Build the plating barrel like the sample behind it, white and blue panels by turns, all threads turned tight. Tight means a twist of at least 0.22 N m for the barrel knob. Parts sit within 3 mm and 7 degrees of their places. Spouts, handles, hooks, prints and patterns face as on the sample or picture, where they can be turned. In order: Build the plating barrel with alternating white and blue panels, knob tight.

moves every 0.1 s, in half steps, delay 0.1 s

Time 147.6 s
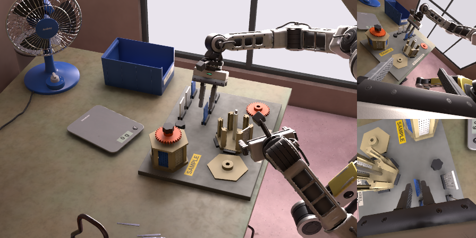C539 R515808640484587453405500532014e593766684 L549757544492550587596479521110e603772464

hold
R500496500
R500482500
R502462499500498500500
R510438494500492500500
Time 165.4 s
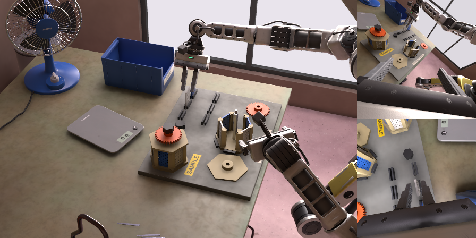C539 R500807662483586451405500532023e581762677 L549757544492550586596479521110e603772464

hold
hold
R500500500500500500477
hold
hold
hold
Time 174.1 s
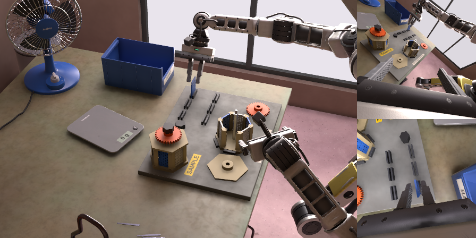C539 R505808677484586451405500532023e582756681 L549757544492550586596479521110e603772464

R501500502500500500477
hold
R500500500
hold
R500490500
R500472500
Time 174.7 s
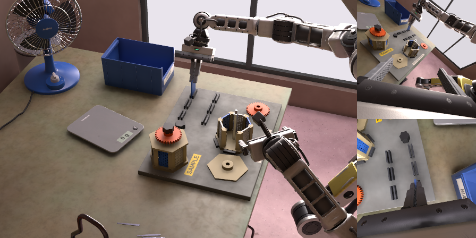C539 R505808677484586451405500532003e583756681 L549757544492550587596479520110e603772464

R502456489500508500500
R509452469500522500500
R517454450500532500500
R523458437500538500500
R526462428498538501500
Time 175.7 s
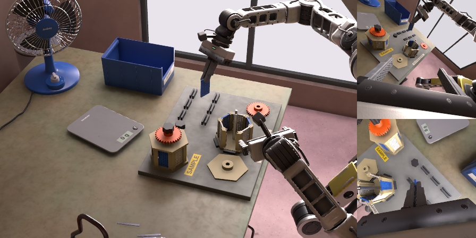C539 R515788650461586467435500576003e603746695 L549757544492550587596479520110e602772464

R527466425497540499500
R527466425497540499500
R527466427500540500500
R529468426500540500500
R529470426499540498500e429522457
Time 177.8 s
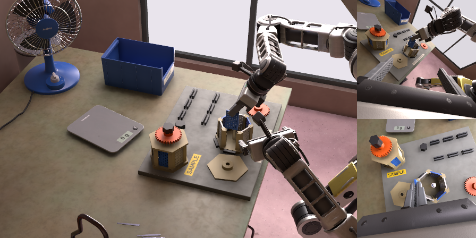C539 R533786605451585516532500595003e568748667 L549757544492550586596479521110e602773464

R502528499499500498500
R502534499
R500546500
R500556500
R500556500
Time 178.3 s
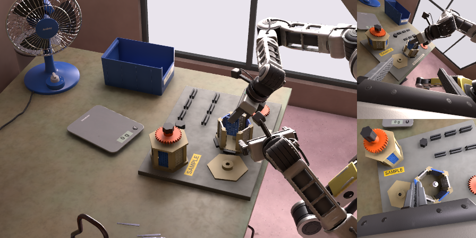C539 R534794605452586516532500595003e569752667 L549757544492550587596479520110e602773464

R500548500
R500536500
R500524500
hold
R500502500
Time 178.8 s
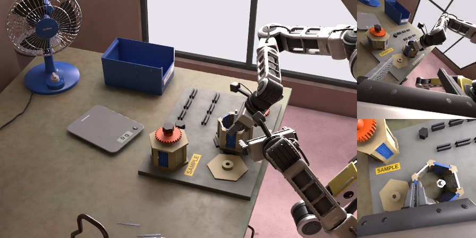C539 R534805605452586516532500595003e570757667 L549757544492550587596479520110e602773464

hold
hold
R500502500500500500520
hold
hold
hold
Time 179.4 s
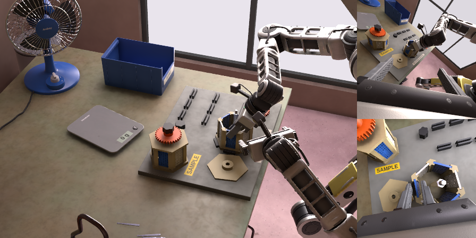C539 R534806605451586516532500595023e570757667 L549757544492550587596479520110e602773464

R500490500
R500474500
R496464480500496500500
R490470446499490498500
R485488418499486498500
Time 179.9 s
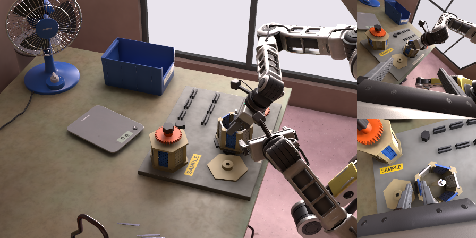C539 R533800602451586515530500595023e569756666 L549757544492550586596479521110e602773464

R485508405501484497500e461504423
R487532422501486497500
R493550454499488498500
R497556482498492501500
R500544496498496501500
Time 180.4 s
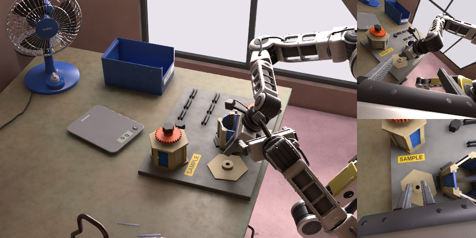C539 R530807584452587509518499598023e562758650 L549757544492550586596479520110e603772464

R500524500
R501510502500498500500
hold
R500500500
hold
R500500500500500500531
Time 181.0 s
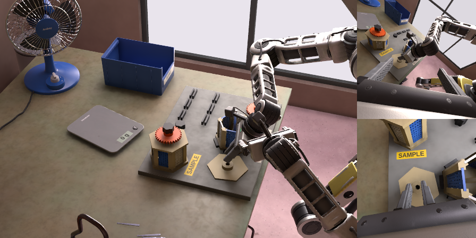C539 R530812583451587508516500599023e563761651 L549757544492550587596479521110e603772464

hold
hold
hold
R500506500
R500514500
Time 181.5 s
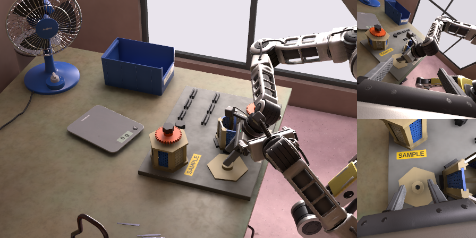C539 R530812583451587508516500599054e563761651 L549757544492550587596479521110e603772464

R500524500
R499530498
R499528498
R500522500500502500500
R500514500
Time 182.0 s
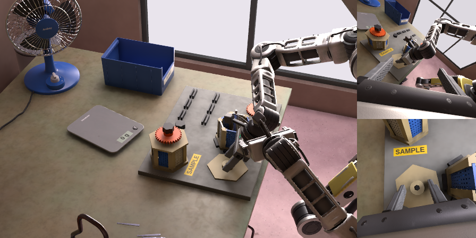C539 R530818583451587508516500599054e564764650 L549757544492550587596479521110e603772464

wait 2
R500500500
hold
R500500500500500500460
R500500500500500500460
R500500500500500500467
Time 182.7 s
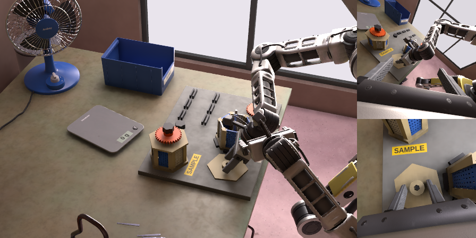C539 R530819583451587508517500599033e564765650 L549757544492550587596479520110e603772464

hold
R500490500
R500474500
R501450502500498500500
R501426504500496500500
R502408510500492500500e490452519
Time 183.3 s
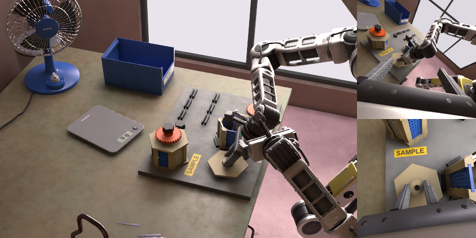C539 R530814583451587508516500599033e563763651 L549757544492550587596479520110e603772464

R503402518500486500500e495444530
R504408526500478500500
R507422534500472500500
R510440541500468500500
R510458543500464500500
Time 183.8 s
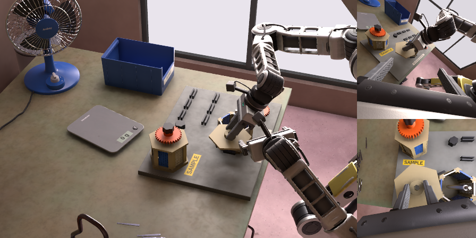C539 R531790589451587500500500600033e564750660 L549757544492550587596479520110e603772464

R508476544500464500500
R510488543502464499500
R511494545502464499500
R511496545499464498500
R511496545499464498500
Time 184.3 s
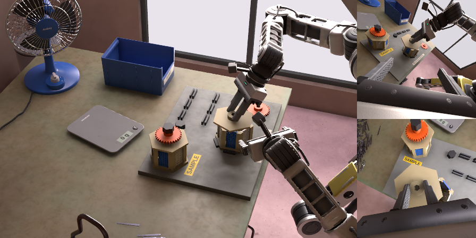C539 R534784601453587484467499595033e577745679 L549757544492549587596479520110e603772464

R510496543500464500500
R511498541501464502500
R511500539500468500500
R510506531500476500500
R505514518500486500500
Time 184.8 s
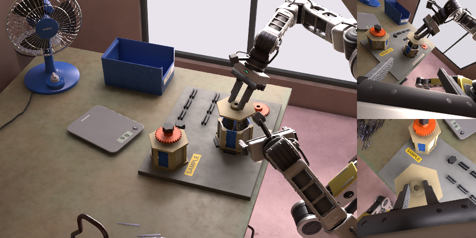C539 R537783612461587470439500579033e593742691 L549757544492550587596479520110e603772464

R501514508500494500500
R501508502
hold
hold
hold
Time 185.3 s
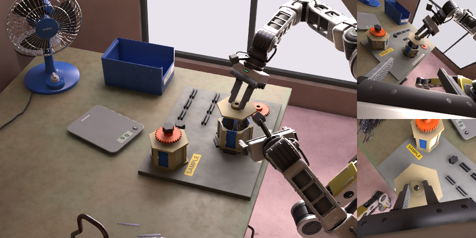C539 R538785614463587467434500575033e597741693 L549757544492550587596479520110e603772464

R499510498
R497520499
R497526499
R500524500
R502524499
R502528499
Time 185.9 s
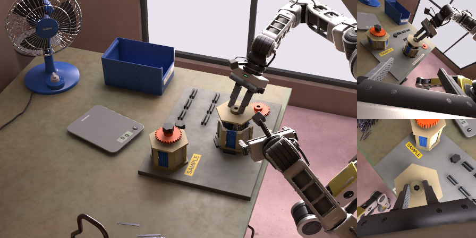C539 R537790614463587467434500575033e597743693 L549757544492550586596479520110e603772464

R500532500
R500534500
R500530500
R500522500
hold
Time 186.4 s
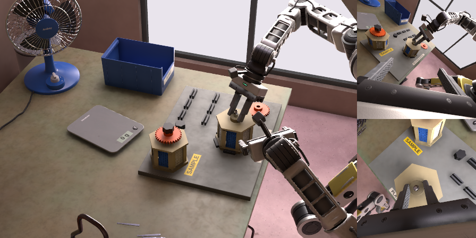C539 R538798614463587467434500575033e597745692 L549757544492550586596479521110e603772464

hold
R500502500
hold
R500502500499500498515
hold
hold
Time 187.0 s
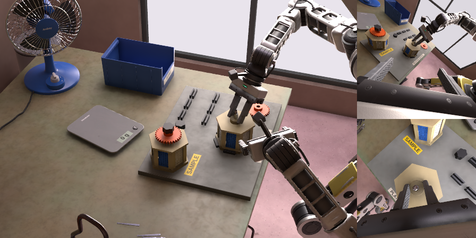C539 R538799614463587468434500575033e597745692 L549757544492550587596479520110e603772464

hold
R500496500
R498482501
R502468506
R519470531502504499500
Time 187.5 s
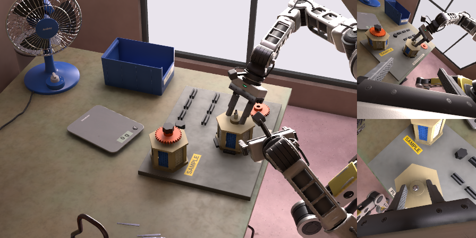C539 R538798614464587467434501575048e597745692 L549757544492550587596479520110e603772464

R534482560502508499500
R543502578502510499500
R549524582501510497500
R550536586501510497500
R550540586501510497500
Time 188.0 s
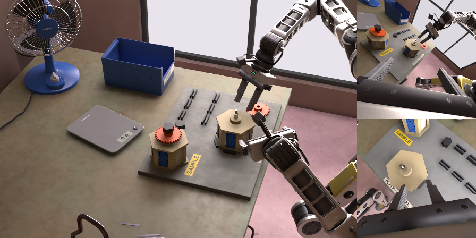C539 R546796629462588471439500579048e614737699 L549757544492550587596479520110e603772464

R549540582502508499500e584464502
R546538579502508499500
R538532569502508499500
R530530555501506497500
R519528531
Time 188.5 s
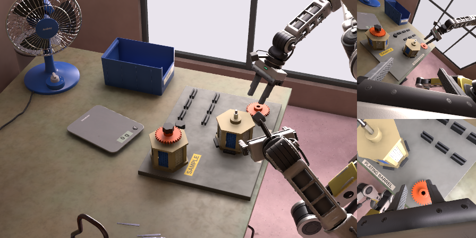C539 R559806651461589475446500584048e635727699 L549757544492550587596479520110e602773464

R509526512
R501514502500502500500
R500504500
R500500500
hold
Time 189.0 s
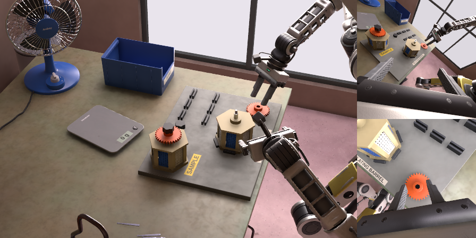C539 R561811655461589476448500585048e637725699 L549757544492550587596479520110e602772464

R500502500
R500510500
R498520501
R498528501
R500532500
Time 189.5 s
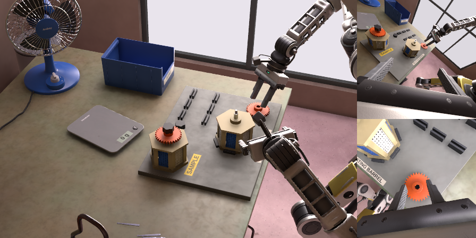C539 R561814655461589476448500585048e635726699 L549757544492550587596479520110e602772464

R499526498
R500518500
R500510500
R500504500502498499500
hold
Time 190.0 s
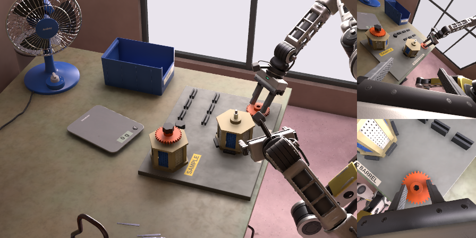C539 R561819655461589476448500585048e632728699 L549757544492550586596479520110e602772464

hold
R500500500500500500460
R500500500500500500460
R500500500500500500467
hold
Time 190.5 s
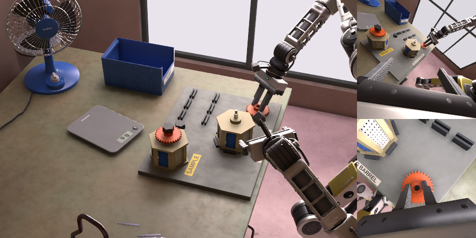C539 R561819655461589476447499585027e632728699 L549757544492550587596479521110e602772464

R500496500
R499482498
R498462494
R488440479498498501500
R477426462500494500500
R467422442500492500500
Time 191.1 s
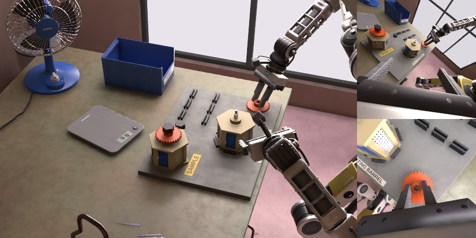C539 R560812653461589476447500585027e634727699 L549757544492550587596479520110e602772464

R462426431500492500500
R458430426500492500500
R456432425498492501500
R456432425498494501500
R456434425500494500500
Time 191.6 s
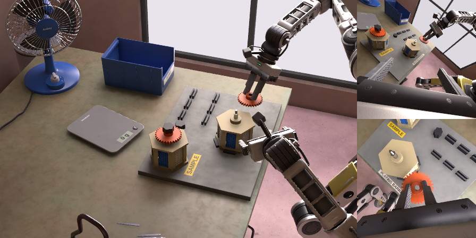C539 R550792635463589473440500580027e621733700 L549757544492550586596479521110e602772464

R455438423500492500500e394526475
R457450427500492500500
R467484444500492500500
R482520464498494501500
R492534484
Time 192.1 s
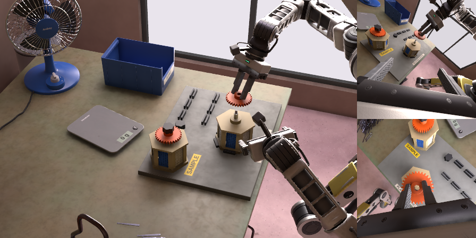C539 R539779616466589471435500576027e596740693 L549757544492550587596479521110e603772464

R498530494
R500518500500498500500
hold
hold
hold
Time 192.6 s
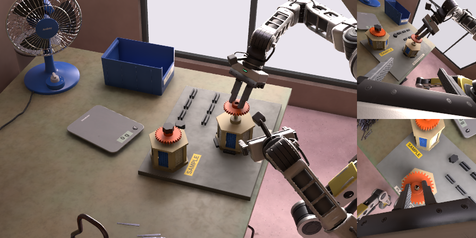C539 R538785614466589469434500575027e595742692 L549757544492550586596479521110e603772464

R499510498
R499520498501500502500
R499526498
R500524500
R500522500
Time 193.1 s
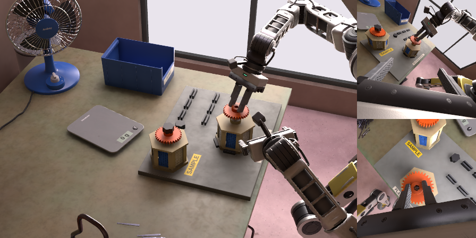C539 R538789614465589470434499575027e595743692 L549757544492550586596479521110e603772464

R500522500
R500522500
R500520500
hold
R500502500
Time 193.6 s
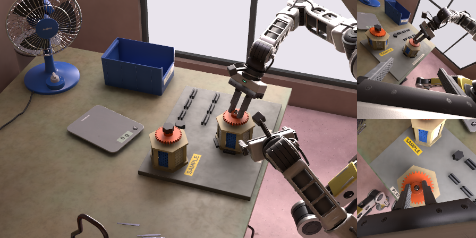C539 R538795614465589470434500575027e595745692 L549757544492550586596479520110e603772464

hold
hold
R500500500500500500524
hold
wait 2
R500492500
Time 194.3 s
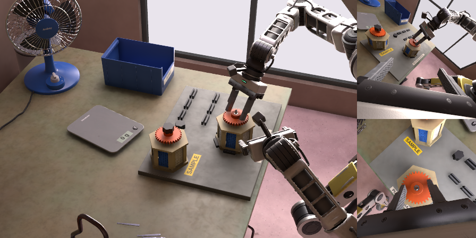C539 R538795614465589470434500575051e595745692 L549757544492550587596479520110e603772464

R500474500502500499500
R486460508507498495500
R463454516513492489500
R439470526515490483500
R421498533517488483500
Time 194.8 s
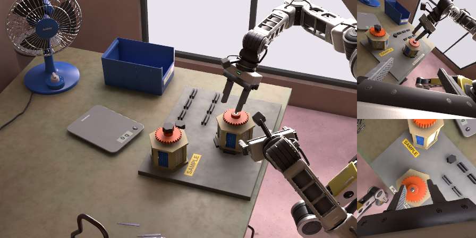C539 R532786616471592474431499572051e591743690 L549757544492550586596479521110e603772464

R414526538518488485500
R412540539518490485500e443504453
R412544539518492486500
R412546539516492487500
R416552537516490487500
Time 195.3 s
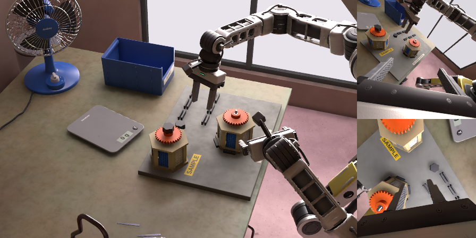C539 R509794626488598487424499565051e576745678 L549757544492550586596479521110e603772464

R421560535516490487500
R439562526515492490500
R466564518512494493500
R485558510509496496500
R496544506506498498500
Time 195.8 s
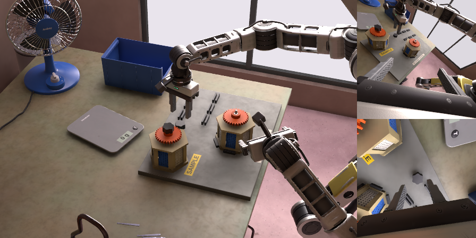C539 R494810633499600498419501559051e563748659 L549757544492550586596479521110e602772464

R498526501
hold
R500502500
hold
hold
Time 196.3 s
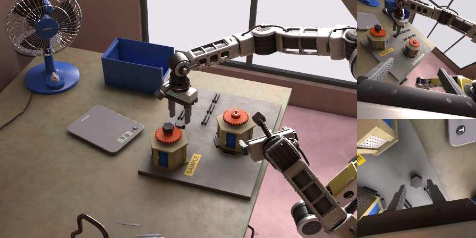C539 R494814633500600500419500559051e562751656 L549757544492550587596479521110e602772464

R500510500
R500520500
R500528500
R499528498
R500524500
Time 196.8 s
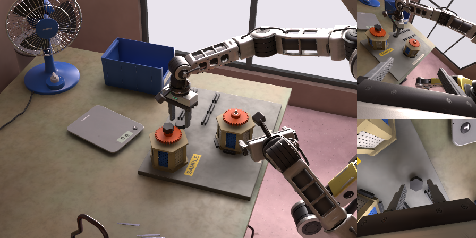C539 R494819633500600500419500559051e562752655 L549757544492550587596479520110e602772464

R500518500
R500510500
hold
hold
R500500500502500499460
R500500500502500499460
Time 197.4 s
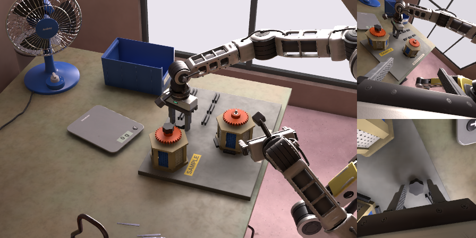C539 R494822633500600500419500559051e562754654 L549757544492550587596479520110e602772464

R500500500500500500460
R500500500500500500490
R500496500500500500490
R500480500500496500490
R502458499500492500500
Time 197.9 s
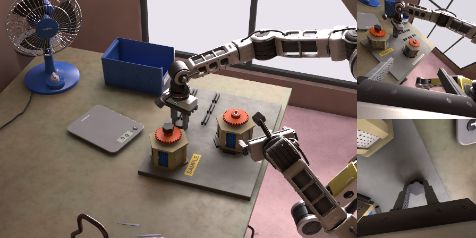C539 R494822633500600501419500559033e562754654 L549757544492550587596479520110e602772464

R507432497500482500500
R517412493500472500500
R534408487500466500500
R548416481499462498500
R562432476499462498500
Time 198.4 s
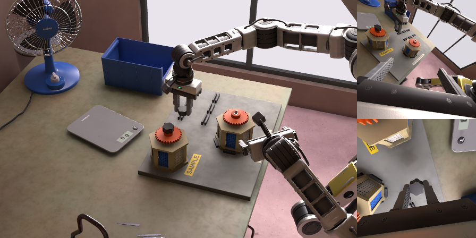C539 R498803631499600501409499542033e564746661 L549757544492550587596479520110e602772464

R570446471499462498500
R581462466499462498500
R589470463499460498500
R594476461499460498500
R594480461499462498500
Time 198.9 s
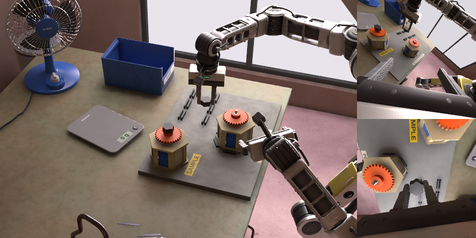C539 R517790624499600501400499507033e571742672 L549757544492550587596479520110e602772464

R586486467499466498500
R573492472499470498500
R548502479499478498500
R524512489499486498500
R507512495
